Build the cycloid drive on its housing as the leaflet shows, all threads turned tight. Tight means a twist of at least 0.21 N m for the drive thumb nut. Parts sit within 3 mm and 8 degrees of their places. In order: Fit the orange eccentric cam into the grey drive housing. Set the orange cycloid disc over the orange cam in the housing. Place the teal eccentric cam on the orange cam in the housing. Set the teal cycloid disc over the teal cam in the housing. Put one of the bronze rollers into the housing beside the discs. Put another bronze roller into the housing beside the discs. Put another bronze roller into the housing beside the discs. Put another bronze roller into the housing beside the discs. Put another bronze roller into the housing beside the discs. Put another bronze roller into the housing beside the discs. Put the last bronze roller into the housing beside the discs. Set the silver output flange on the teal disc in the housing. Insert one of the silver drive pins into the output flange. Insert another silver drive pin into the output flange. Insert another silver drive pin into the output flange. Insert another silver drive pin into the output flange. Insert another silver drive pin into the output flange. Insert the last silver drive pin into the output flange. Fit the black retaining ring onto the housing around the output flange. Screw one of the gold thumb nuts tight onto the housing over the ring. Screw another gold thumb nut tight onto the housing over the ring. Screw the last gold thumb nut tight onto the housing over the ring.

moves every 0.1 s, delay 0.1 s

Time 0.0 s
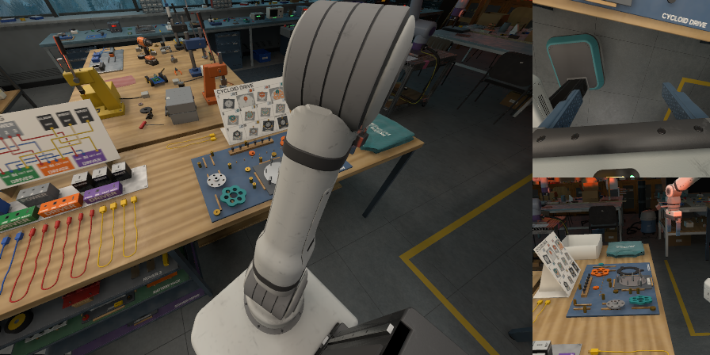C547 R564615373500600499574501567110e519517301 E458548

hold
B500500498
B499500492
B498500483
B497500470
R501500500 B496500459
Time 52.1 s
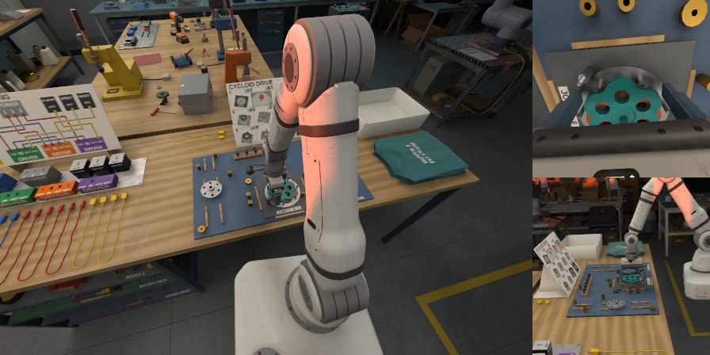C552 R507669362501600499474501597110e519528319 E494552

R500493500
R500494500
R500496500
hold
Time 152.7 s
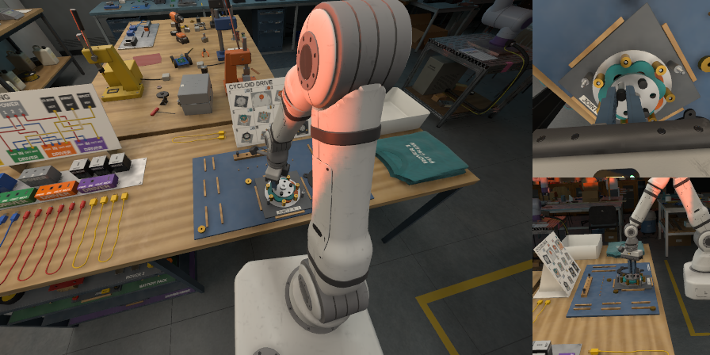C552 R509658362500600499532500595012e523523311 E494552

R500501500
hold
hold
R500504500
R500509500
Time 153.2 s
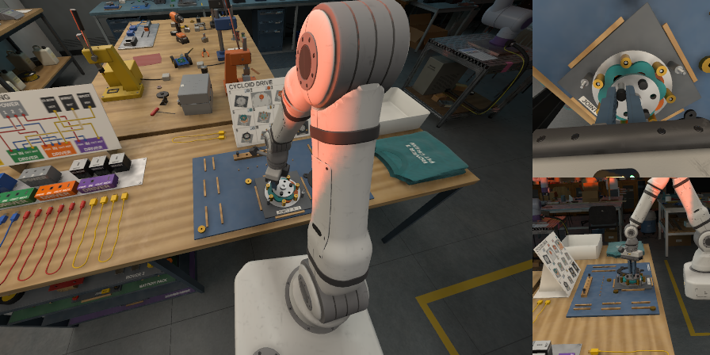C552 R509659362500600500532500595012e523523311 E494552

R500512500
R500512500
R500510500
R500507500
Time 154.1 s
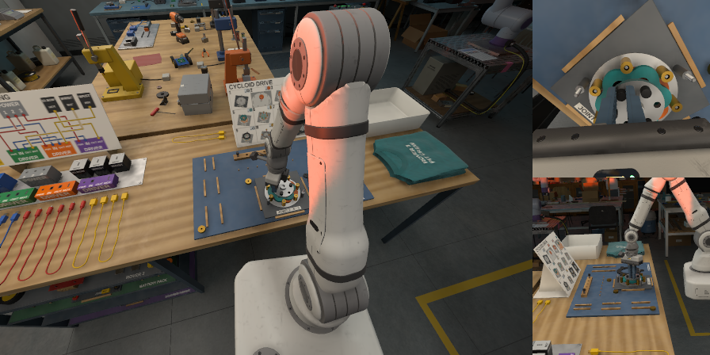C552 R509665362500600500532500595012e521526316 E494552

hold
hold
hold
hold
hold
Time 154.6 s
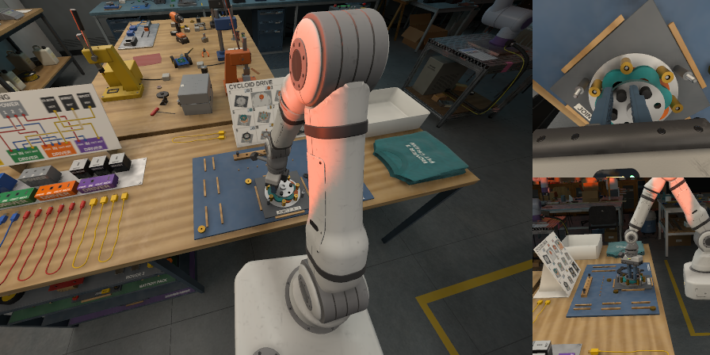C552 R509665362500600500532500595022e521526317 E494552

R500496500
R500491500
R500486500
R501484502500501500500
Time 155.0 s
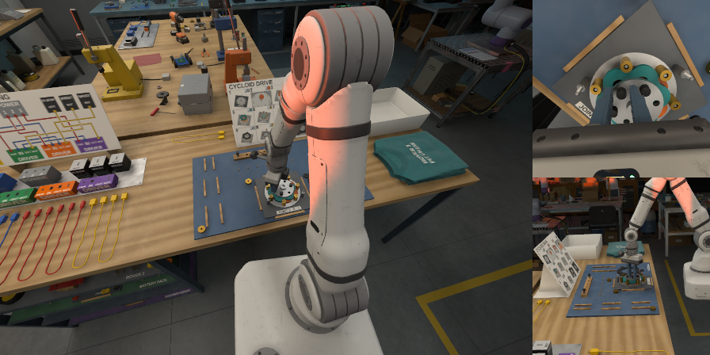C552 R509663362500600500532500595022e522525315 E494552

R502487511500504500500
R503492522500508500500
R505497536499514500500
R507500547500518500500
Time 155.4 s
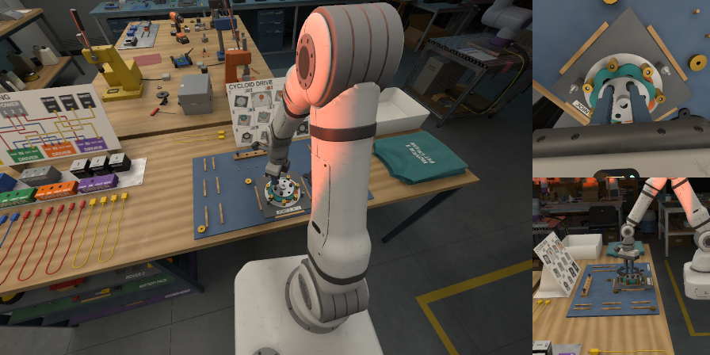C552 R510658369500600499540500592022e523524314 E494552

R509501554500521500500
R509500556500522500500
R509499557500522500500
R508500557501522500500
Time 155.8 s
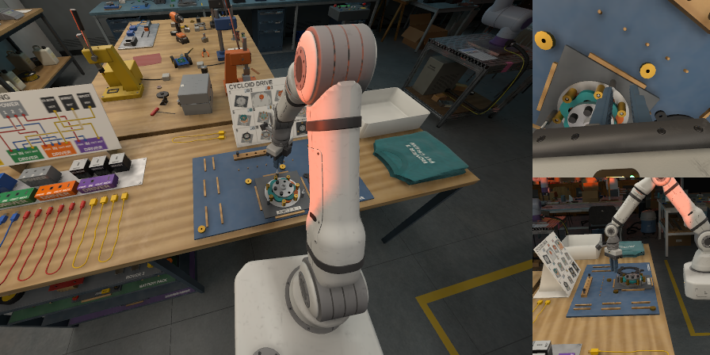C552 R513658392500600499566501575022e524531326 E494552

R509501557501522500500
R508502556501522500500
R508505553500521500500
R507508547500518500500
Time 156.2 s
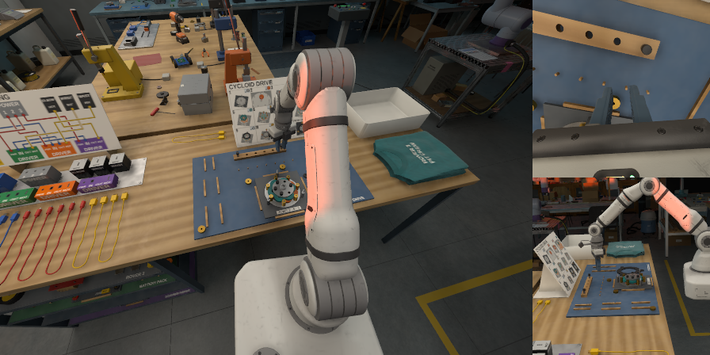C552 R517659416500600499587500549022e525543340 E494552

R505509534501513500500
R503507520501508500500
R501503509
hold
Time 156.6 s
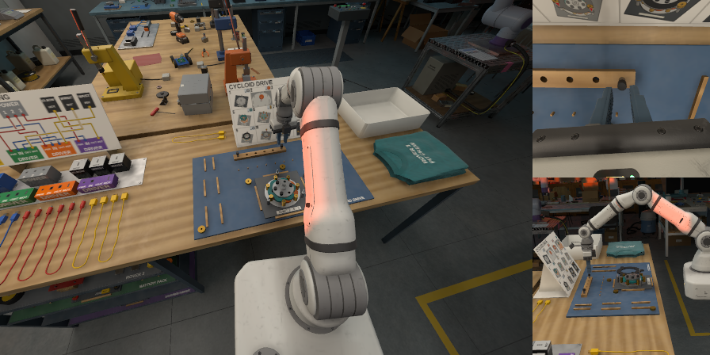C552 R519662429500600499594500534022e526554350 E494552

hold
hold
hold
R500506499
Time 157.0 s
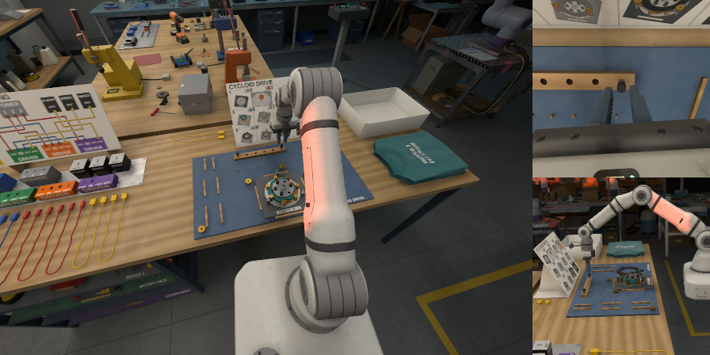C552 R519662430500600499594500534022e526555351 E494552

R500513499
R500515500
R500512500
R500506499
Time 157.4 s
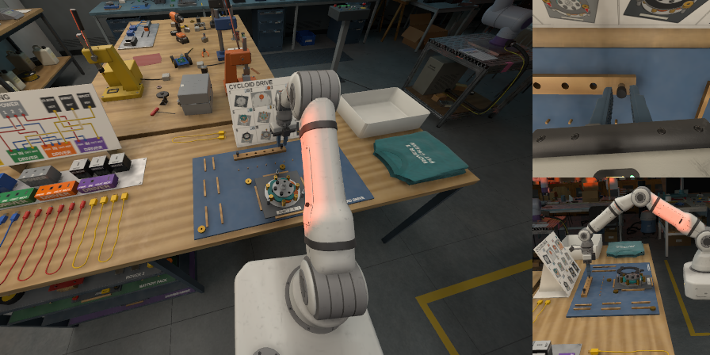C552 R519667429500600499594500534022e526557352 E494552

hold
R500500500
hold
R501500500500501500478
hold
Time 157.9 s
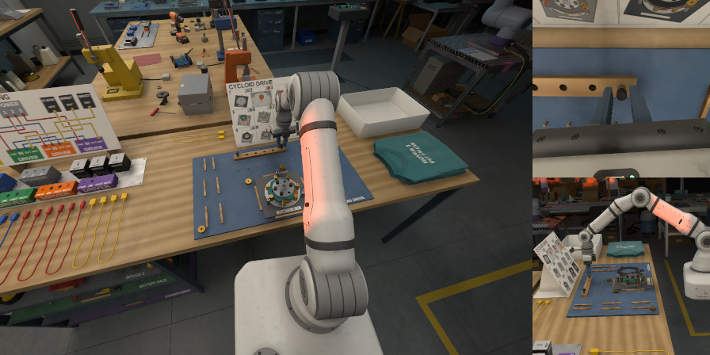C552 R519669429500600499594500534022e526558352 E494552

hold
hold
hold
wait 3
R499496500
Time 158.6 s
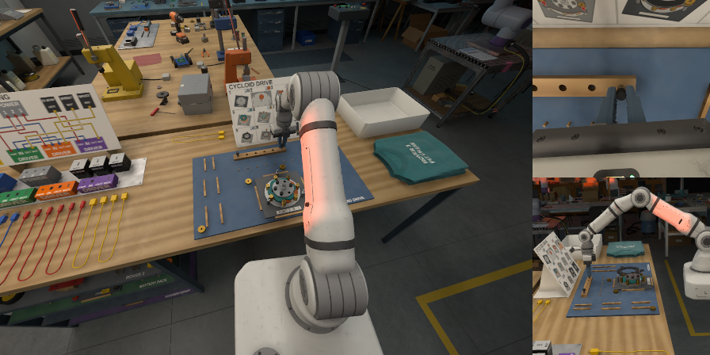C552 R519669429500600499594500533012e526558352 E494552

R500490500
R500481499
R500474497
R500474489
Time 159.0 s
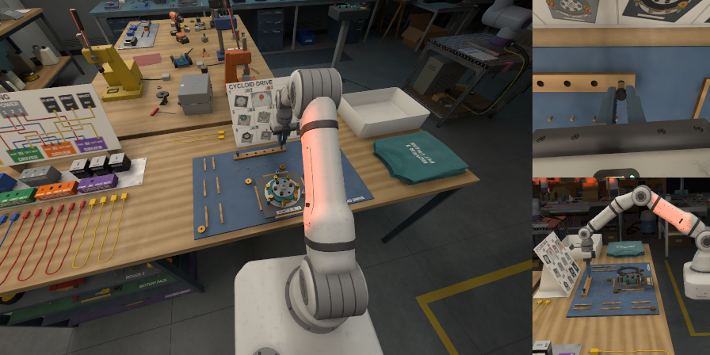C552 R519663429500600500594500533012e526556351 E494552

R500478478
R501486464500501500500
R501494452
R500498445500502500500
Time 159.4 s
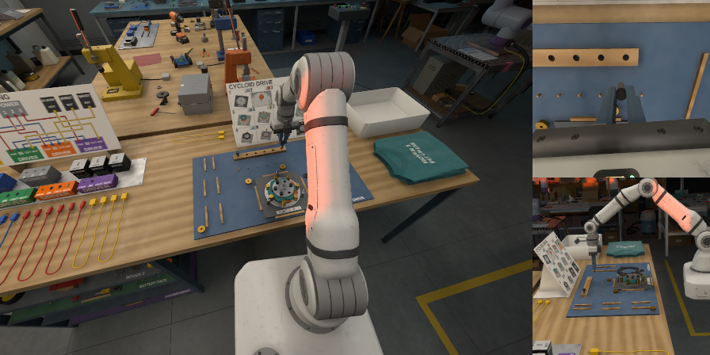C552 R519655418500600500595500532012e527545343 E494552

R500499442
R500500441499501500500
R501500442499502500500
R500500446
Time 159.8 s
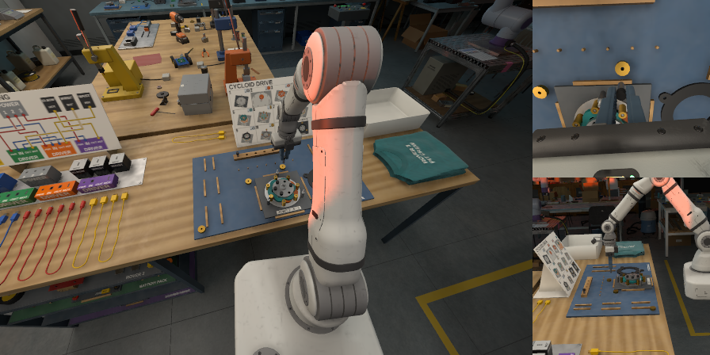C552 R519655393500600500595500530012e527532328 E494552

R500500450499501500500
R500501462499501500500
R501502475
R501503488
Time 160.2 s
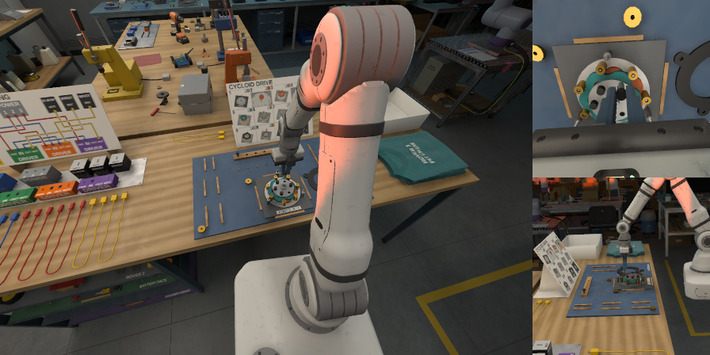C552 R519655374500600500596500528012e528525316 E494552

R500504496
hold
hold
hold
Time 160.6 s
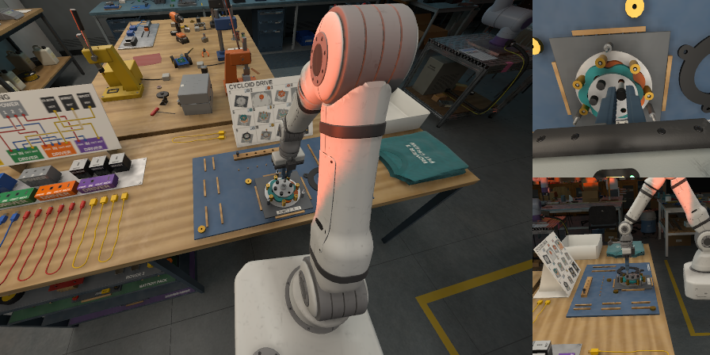C552 R520656372500600499596500528012e528524315 E494552

hold
R500502500
R500504500
R500505500
R500504500
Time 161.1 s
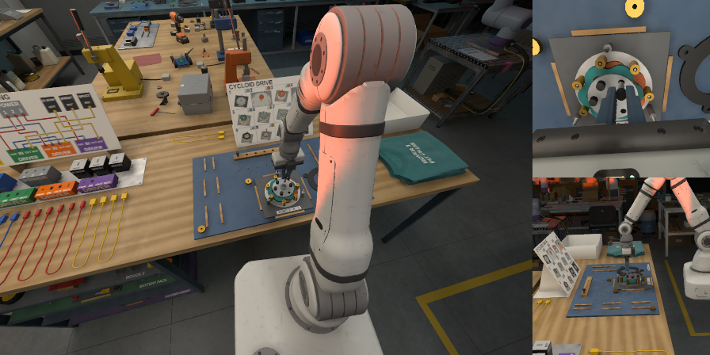C552 R519657372500600499596500528012e527525316 E494552

hold
hold
hold
R500505500
